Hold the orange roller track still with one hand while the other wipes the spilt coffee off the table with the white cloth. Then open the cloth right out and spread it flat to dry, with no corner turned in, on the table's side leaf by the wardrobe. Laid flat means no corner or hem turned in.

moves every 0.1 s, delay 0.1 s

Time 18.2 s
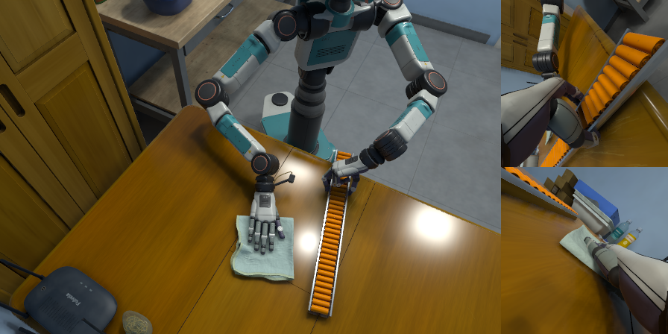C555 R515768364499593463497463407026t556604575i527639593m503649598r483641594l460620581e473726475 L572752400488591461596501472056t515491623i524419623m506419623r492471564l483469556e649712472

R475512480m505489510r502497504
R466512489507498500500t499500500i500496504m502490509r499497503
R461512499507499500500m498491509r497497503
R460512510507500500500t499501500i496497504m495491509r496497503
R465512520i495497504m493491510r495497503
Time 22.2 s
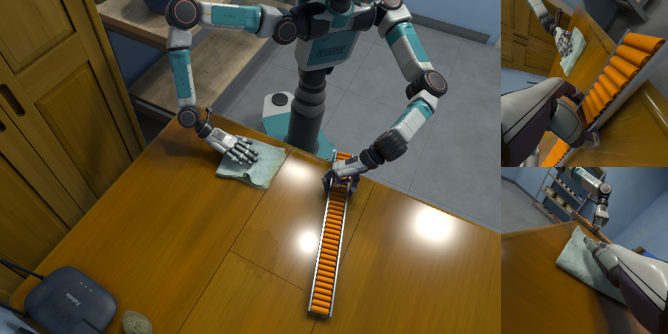C555 R491762442527595482579467448019t555604575i528637595m510638608r483640595l460620581e450662510 L572752400488591461596501472061t516493623i524416623m506417623r493471564l483469556e649712472

R509492509500518501500i499503497m496507493 Lt499507499i500491499m500490500r499501505l500500502
R509492508500518500500m496507493r500501498 L500498501t500508498i500489498m500488499r499501506l500500508
R509492507500518500500m497507492 L500496501t500504499r499499509l500500508
R508492505500516500500m498505494 L500493500i500497500r500499504l500499510
R508491503500512500500 L500491500m500499500r500499503
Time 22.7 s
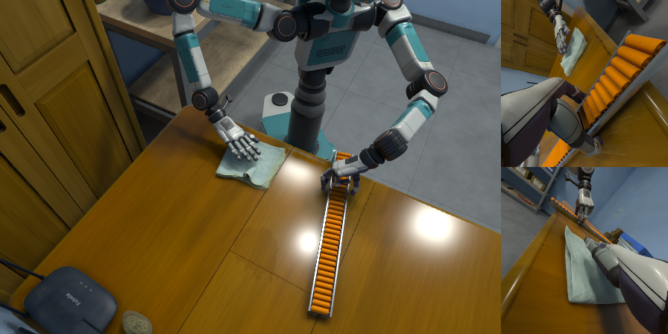C555 R495758446520595475558468425025t555604575i527640592m505647599r483642592l460620581e448663528 L572750400488591461596500472081t515501622i524405622m506405623r492471572l483469563e649711472

R507491502500510500500 L500491500t500499500r500499503l500499505
R507491502500509500500 L500490500
R508488501500510500500 L500487501r499499502
R510484499500512500500e501546533 L500485501r499499502l500499502
R510481497500512500500 L501485500
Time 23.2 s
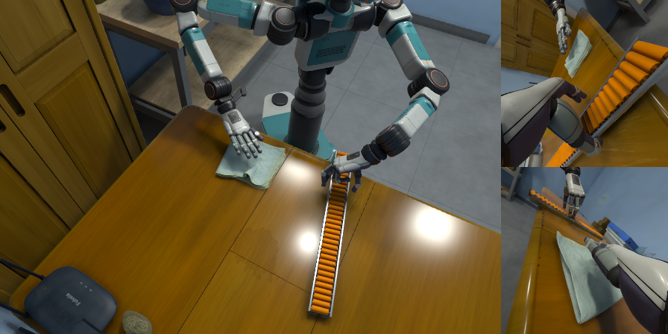C555 R500751446513595471539468414026t555604575i527640592m504649597r483642592l460620581e448683547 L572743400488591461596500472080t515500622i524405622m506405623r491469577l482469569e650708471

R507483495500511500500 L501491500
R504488496500509500500
R502493498
R501498499499501500500 L500500500
R500500500
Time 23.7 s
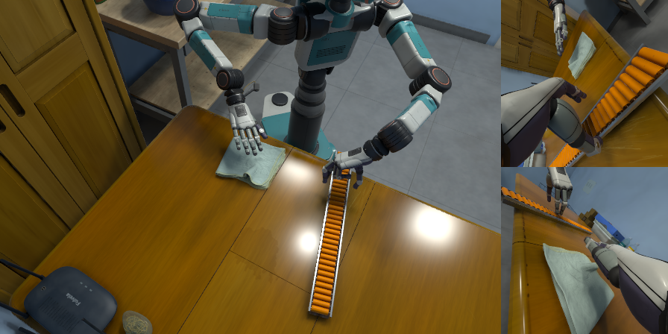C555 R502746445510595470528468409026t555604575i527640592m504649597r483642592l460620581e448692550 L572741400488591461596501472080t515500622i524405622m506405623r491469578l482468570e650707471

hold
hold
Rl500501499
Rt504497501i500498502m500500501
Rt520479513i499490511m501493508r500492508l500499501
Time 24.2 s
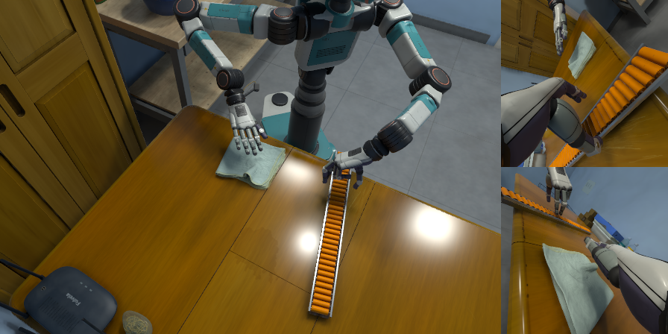C555 R501746445510595469528468410026t556604575i527640593m504650597r483642592l460621580e448692550 L572741400488591461596501472080t515500622i524405622m506405623r491469578l482468570e650707471

Rt520450531i498481518m501479518r502453526l502480517
Rt498423544i498473521m502467521r506409512l511442520
Rt454410539i498474517m501465518r508402481l518421499
Rt443429520i499481510m501474510r506434467l518432476
Rt452460504l516464470
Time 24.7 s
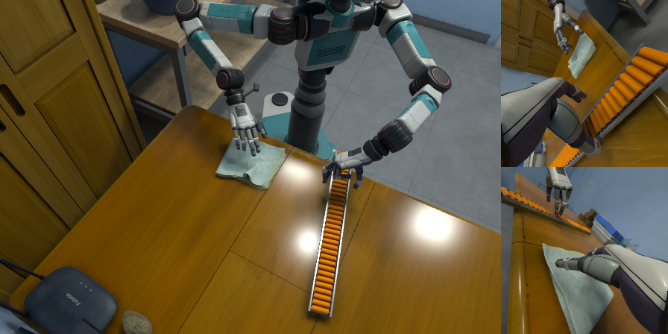C555 R501746445510595469528468410086t538509626i524608617m506611622r490539593l472542590e448692550 L572741400488591461596501472080t515500622i524405622m506405623r491469578l482468570e650707471

Rt477481496r501494491l510491483
Rr501497492l503498493
Rt499495498l501499497
Rt499498499
Rt499500500i500499500m500499500 Lm500501500
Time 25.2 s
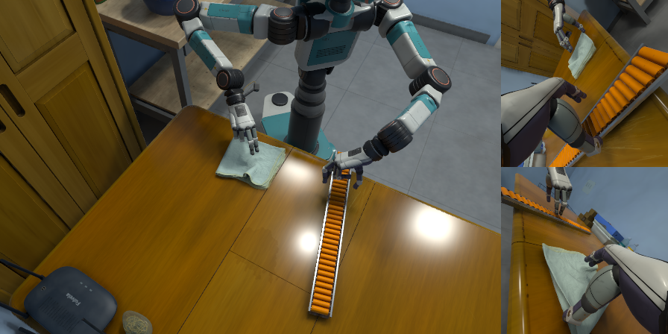C555 R501746445510595469528468410093t516490622i524604619m506606623r492532579l482532571e448692550 L572741400488591461596501472080t515500622i524405622m506405623r491469578l482468570e650707471

R501498497501500501500t499504500i500496501m500496500 L498495500500499500500t500496500i500504501m500504500
R502497491502500501500t500508500i500494502m500492500 L496488499502497501500t500493500i500507501m500508500
R502497487503500501500t500511500i500491503m500490500 L490487499506494501500t500490500i500510501m500510500
R501497486504500501500t500511500i500492502m500489500 L484494499509490501500t500489500i500511500m500511500
R501497486504499501500t500511500i500493502m500489500 L480498498511488502500t500491500i500511500m500511500
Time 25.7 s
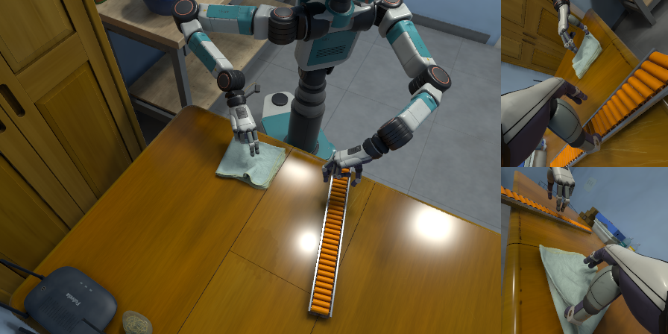C555 R502745440508596474529473408080t515500622i524595622m506595623r492532579l482532571e446691542 L568737400491594468598504482060t515491622i524416623m506415623r491469578l482468570e646704469

R501496486503499501500t500511500i500492501m500488500e497500481 L480499497512487503500t500493500i500511500m500511500
R501496487503500501500t500510500i500491501m500488500 L479499498511487502500t500495500i500506500m500505500e482490495
R500496486503500502500t500508500i500489501m500488500 L479499499511487502500t500495500i500505500m500505500e483486495
R501496486503500502500t500506500i500489500m500490500 L480498498511487502500t500494500e482485495
R501497486503500501500t500505500i500489500m500495500 L480500497512487502500t500496499i499506500m500506499r500500498l501500500e481486497
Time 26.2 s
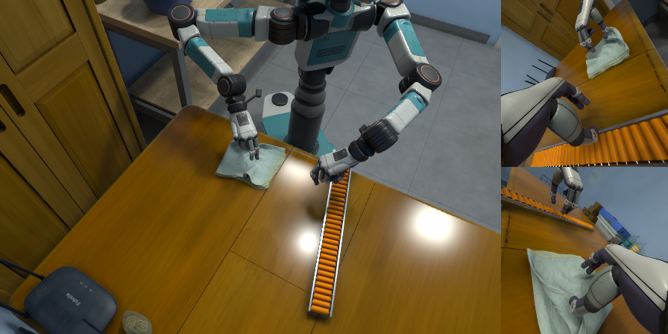C555 R502743433506598480530479407053t515513622i524583623m506579623r492532579l482532571e445690531 L558737399492599486599509506041t515482622i524426623m506425623r491469578l482468570e635699466

R501497486503499501500t500505500m500497500 L480499498512487503500t500503500i500501500m500501500r500500499l501500501e481487497
R501497487503499501500t500506500i500498500 L480499498511487503500t500502500i500499500e480489498
R501496486503500501500t500497500i500499500m500498500 L481500498511487502500t500498500e477493498
R501496486503500501500t501507498i499493499m500492498r500499497l501500498 L480499497511487502500t501487498i499505499m500505499r500501498l501500499e475495499
R501496486503500501500t500498500i500499500m500499500r500499499l501500500 L480499498511487502500t500499500i500499500m500499500r501500500l500499500
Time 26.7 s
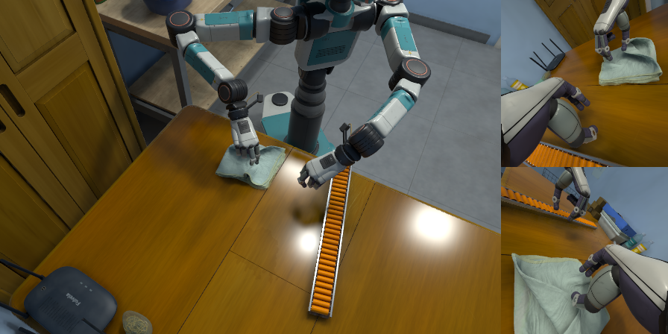C555 R503742424504599487531486406040t515518622i524573623m506573623r492532578l482532570e445689520 L545737399489599508593508535035t515478621i524428623m506428623r491469578l482468570e622693465

R501497486503500501500t500503500m500501500 L481499498511487502500t500497500i500501500m500501500r500500499
R501497487503500502500 L484500498509489502500t499504501i500497500m500497500r500500501
R501496487503499502500 L488500499507492501500m500499500
R501496486503499501500i500501500 L494500500504496501500i500499500
R501496486503500501500 Lr500500499
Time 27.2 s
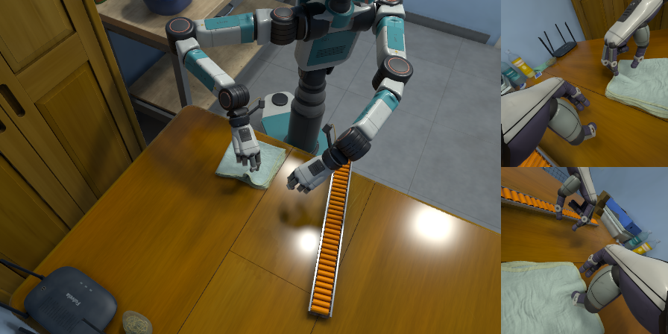C555 R503740417502600492532492406038t515521622i524573623m506574623r492531578l482532570e446689510 L538737398484596521586503551035t515477622i523427622m506427622r491469579l482467570e611693466

R501497486503500501500 Lr500500499
R501497486503500501500
R501498488503500501500
R501502490503499502500 L500499500
R501503494
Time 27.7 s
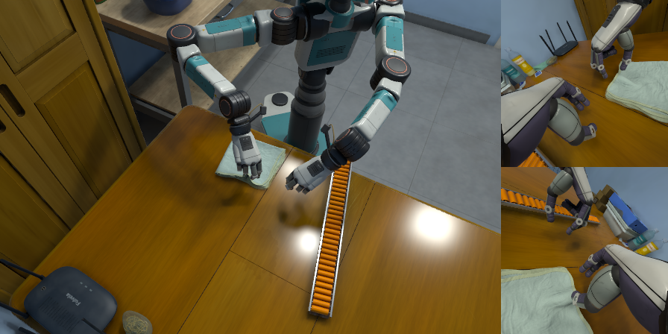C555 R503740410500600499533500406038t515521622i524574623m506574623r492531578l482532570e448689501 L537737398483596521586503552035t515478622i524427623m506427622r491469578l482467570e611693466

hold
hold
R500499500
hold
R502502502501502500500 L498502507498501499500
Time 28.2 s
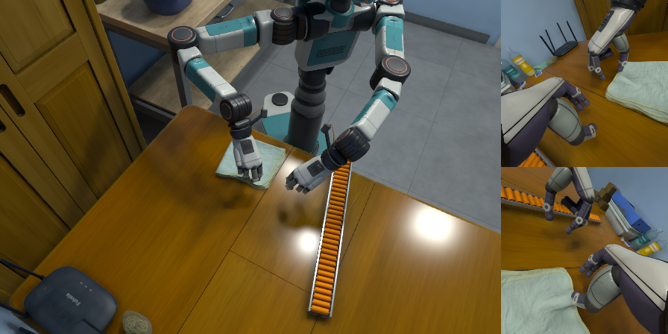C555 R503740409500600500533500406038t515521622i524574623m506574623r492531578l482532570e449689500 L537737398483596521586503552035t515478622i524427623m506427622r491469578l482467570e611693466

R505506505501503500500 L496506519496503497500
R508509506501504500500 L494510530493505495500
R508510506502505500500 L491513539490508494500e532493499
R507510506502505500500 L491515544490509493500e526491500
R506509505501504500500 L492515545491508493500e518502500
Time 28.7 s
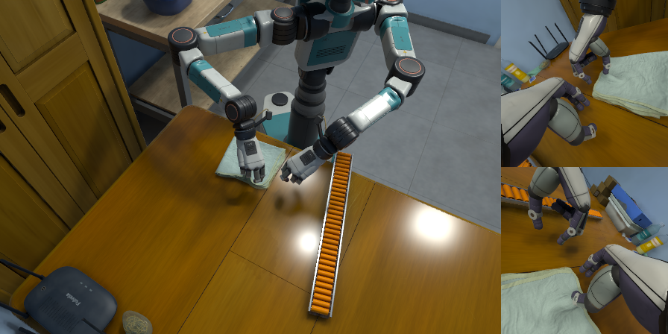C555 R507745412500600503525503403038t515521622i524574623m506574623r492531578l482532570e449689498 L534743415494600508591502541035t515478622i524427623m506427622r491469578l482467570e627691465

R505511504501503501500 L493514535493507495500e511513501
R504512503 L494512522495505497500e504513501
R502512501 L497513511
R500511501 L499513504
R500508500 L500510501
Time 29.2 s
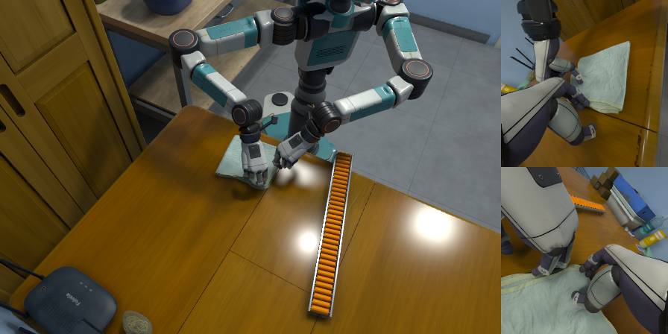C555 R509751413499600504523504403038t515521622i524574623m506574623r492531578l482532570e450690497 L532750425500600500594500535035t515478622i524427623m506427622r491469578l482467570e630697466

R500505501
hold
Rm500502501
Rm500501501
Rt500504500i500497500m500497500
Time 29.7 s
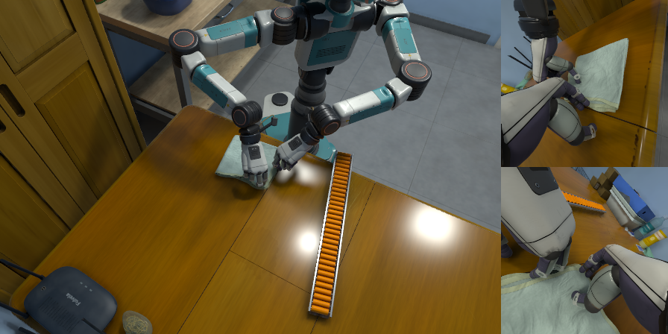C555 R509751412499600502522503403038t515521622i524573623m506573623r492531578l482532570e450690497 L532752425500600500594500535035t515478622i523427623m506427622r491469578l482467570e630697466

Rt500505500i500496500m500496500
Rt500505500i500495500m500495500
Rt500505500i500495500
Rt500504500i500494500m500495500 Li501499500
Rt500504500i500493500m500495500
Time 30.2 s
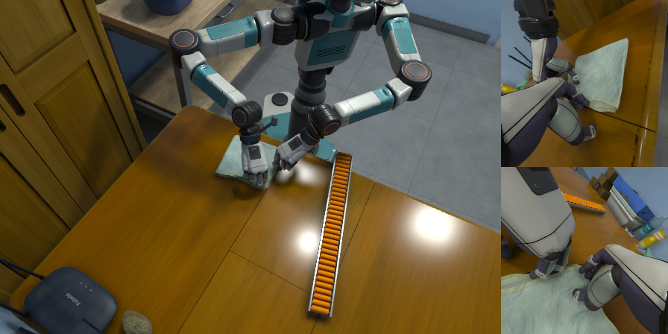C555 R509751412499600502522502403029t515526622i524571623m506569623r492531578l482532570e450690497 L532752425500600500594500535035t515478622i523427623m506427622r491469578l482467570e630697466

Rt500504500i500492500m500495500 Li501499501
Rt499504500i500491499m500495500
Rt499505500i500491499m500495500
Rt500505500m500495500
Rt500505500i500494499m500495500 Li500498500
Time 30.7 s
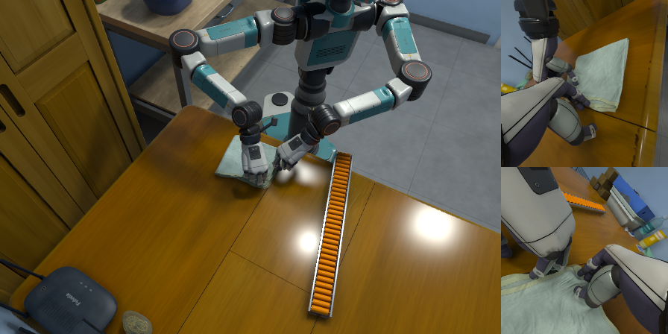C555 R509751412499600503522503403015t515532622i524562623m506562623r492531578l482532570e450690497 L532752425500600500594500535035t515478622i524428624m506427622r491469578l482467570e630697466

Rt500505500i500495499m500495500
Rt500505500i500495499m500495500
Rt500506500i500495499m500495500
Rt500507499i500495498m500495500
Rt500507499i500495499m500494500
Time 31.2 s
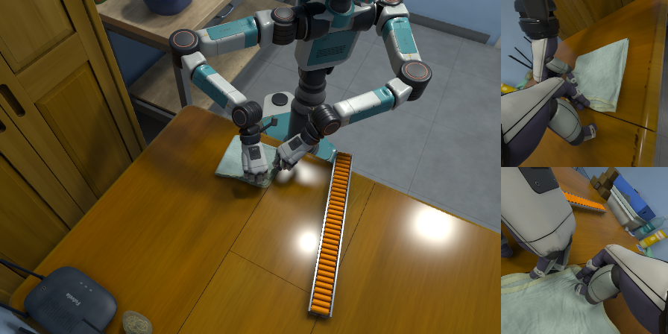C555 R509751412499600503523503403005t515536623i524555621m506557623r492531578l482532570e450690497 L532752425500600500594500535035t515478622i524428623m506427622r491469578l482467570e630697466

Rt500508499i499495499m500499500 Li501498499
Rt500503499i499496499
Rt500505498i499498499m500496498 Li501497499
Rt502520491i497492497m499488495r500500497l500500499
Rt504532483i496486494m498482491r500499496l501499497
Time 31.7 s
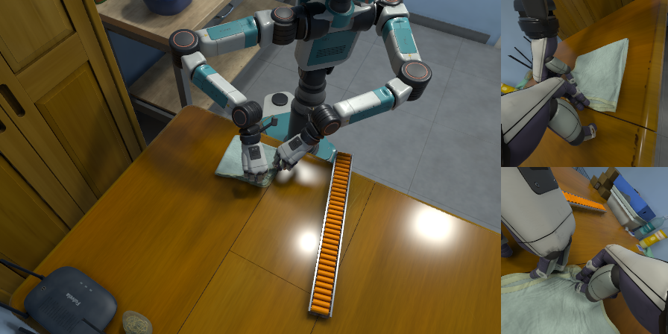C555 R509751412499600503523503403001t515538623i524553621m507555623r492531578l482532570e450690497 L532752425500600500594500535036t515478622i524427622m506427622r491469578l482467570e630697466

Rt506539476i495482491m498479488r500499496l502499496
Rr500499496l502500496 Li500499501
Ri493484492r500499496l502500496
Ri494482492r500499496l501499496
Rr500499496l501499496
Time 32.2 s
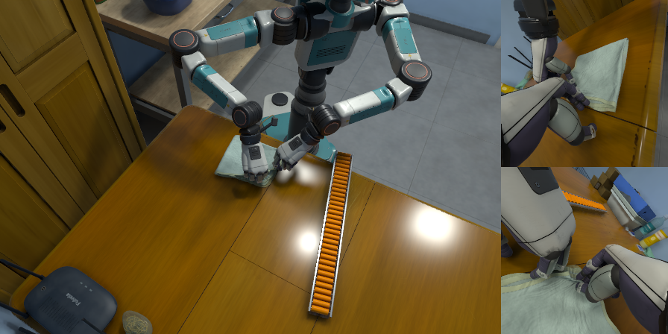C555 R509751413499600503523503403000t515539623i523552620m506554623r492530572l483531564e450690497 L532752425500600500594500535036t515478622i524427623m506427622r491469578l482467570e630697466

Rr500499496l501499496
Ri494483492r500499496
Rt506539477m498479489r500499496l500500498
R498496501499502500500r500499496l500501498
R497483502496504499500m498479488r500500496
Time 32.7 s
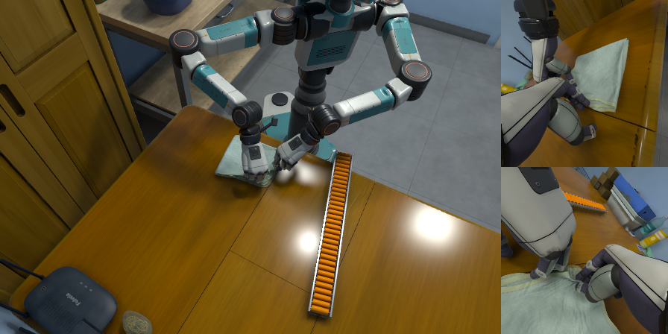C555 R509751413499600502521503402000t515538623i525551620m507554624r492528567l483530559e450690497 L532752425500600500594500535036t515478622i524427623m506427622r491469578l482467570e630697466

R497469502493505499500t506540476m497478487l500501499
R497459501491506499500i494482491r500500497l500501499
R496455501489507499500
R496455502489507499500r499501497
R497455501489507499500 L502498498501499500500
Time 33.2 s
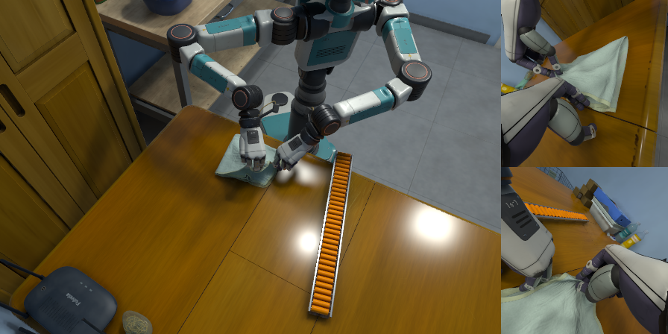C555 R507729413500599484509484402000t515538623i523552620m507554624r492528564l483531557e447688505 L532752425500600500594500535036t515478622i524427623m506427622r491469578l482467570e630697466

R497455501490507499500 L505493494503497502500
R497455501490507499500i495481491r500500499 L508490489505494504500
R497456501490507499500e499502501 L510491485508490506500
R497462501491506499500 L511493482509488508500i500501500
R498469500494504499500 L511493481510488508500
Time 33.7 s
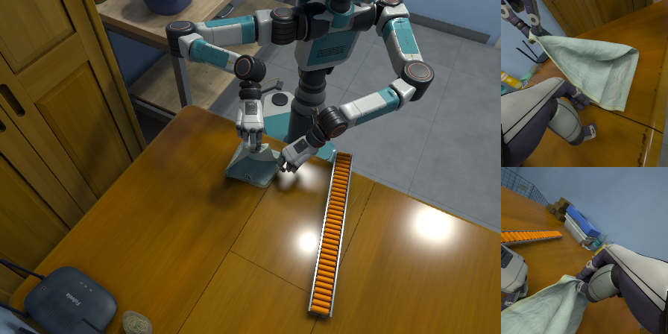C555 R505707413499595467497467406000t515538623i524551620m507554624r492529564l483531556e447688507 L536748420492599510589503546036t515478622i524426623m506427622r491469578l482467570e633699466

R499475500497502500500i494482491 L511493482510489508500
R499479499 L511494482509489508500e504504502
R500481498 L511494481509488508500e503503502
R500481498 L511493482510488508500e502504502
R499481499 L511495483510488508500e503503501
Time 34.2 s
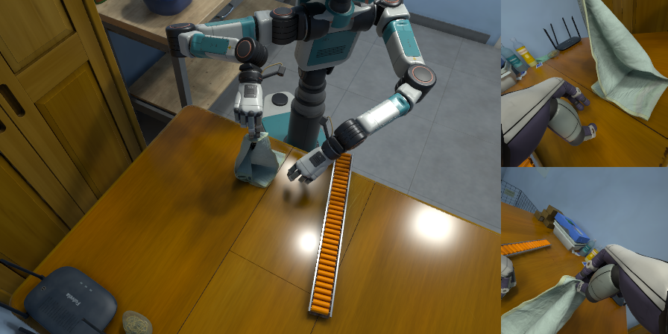C555 R504694412498593464494464407000t515539623i524552620m507554624r492529564l483531556e448686504 L541744410473593524576505565036t515478622i524427623m506427622r491469578l482467570e635702467

R499480498 L511495482510488508500e503498500
R499481499 L510494483509489508500e502498500
R500482499 L510494483509489508500e501501500
R500487499 L509495486508490507500
R500494499 L506496490506493505500
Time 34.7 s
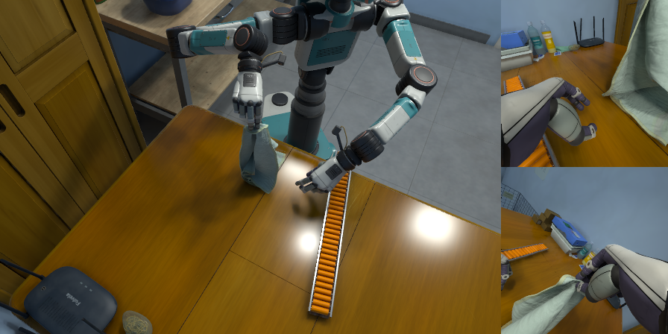C555 R504684411498593464495464407000t515539623i524552620m507554624r492529564l483531556e449685499 L546741400452581533558501582036t515478622i524427623m506427622r491469578l482467570e636702467

R500498500 L503497494503496502500
hold
hold
hold
hold
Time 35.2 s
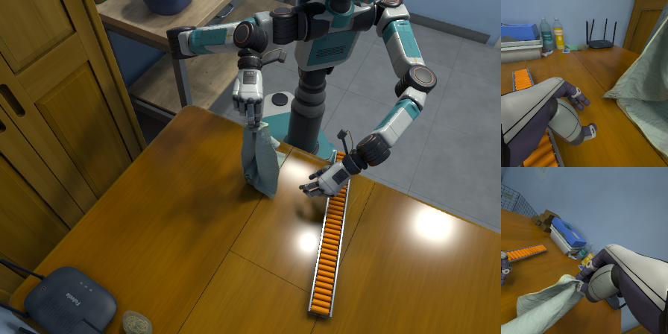C555 R504683411498593464495464407000t515539623i524552620m507554624r492529564l483531556e449685499 L547740398449579534555499584036t515478622i524427623m506427622r491469578l482467570e635703467

hold
hold
hold
hold
hold
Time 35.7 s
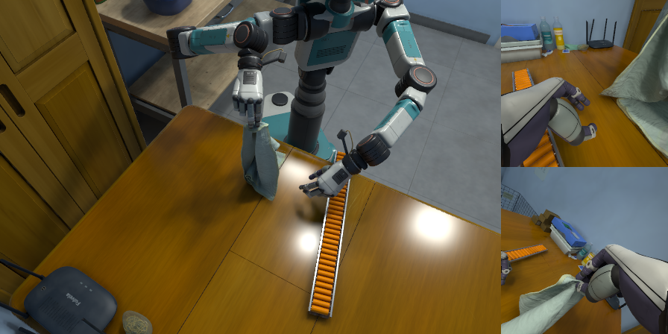C555 R504683411498593464495464407000t515539623i524552620m507554624r492529564l483531556e449685499 L547740398449579534555500584036t515478622i524427623m506427622r491469578l482467570e635703467

hold
hold
hold
hold
hold
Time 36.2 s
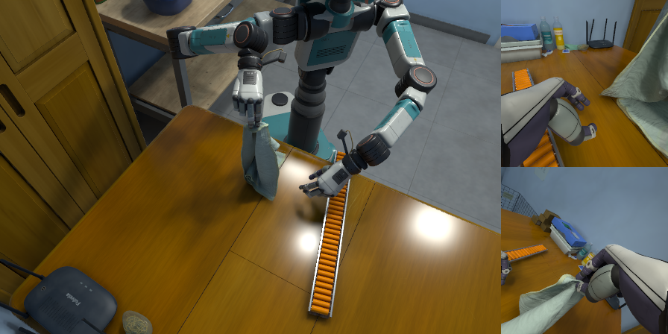C555 R504683411498593464495464407000t515539623i524552620m507554624r492529564l483531556e449685499 L547740398449579534555500584036t515478622i524427623m506427622r491469578l482467570e635703467

L491503498497499502500
L481506494494499504500
L474508492492499504500
L471508491490499504500
R500499501 L470508490490499505500e474509502
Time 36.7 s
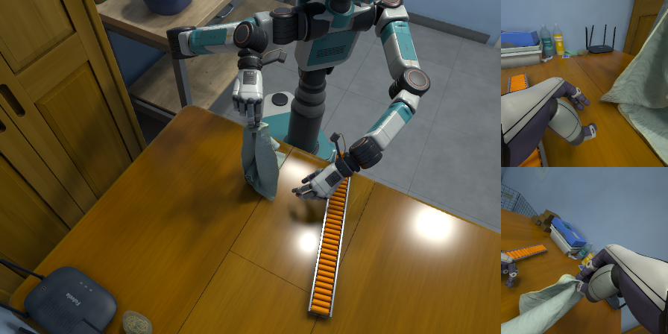C555 R504683411498593464495464407000t515539623i524552620m507554624r492529564l483531556e449685499 L536744395444579524554513584036t515478622i524427623m506427622r491469578l482467570e627707467

L471509491490499505500e473506502
L475508495492500503500e476506503
L480506499495501502500e479507504
L485504503497502502500e486505503
L487502507499504501500e489503503
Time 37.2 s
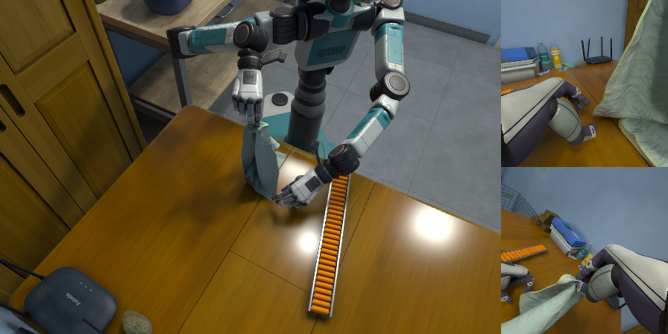C555 R504683411498593464495464407000t515539623i524552620m507554624r492529564l483531556e449685499 L523748393439578515553526580036t515478622i524427623m506427622r491469578l482467570e615711469

L488502509500504500500e490502502
L490502508500504500500e492500501
L494501505e496498500
L499500502e499499500
hold
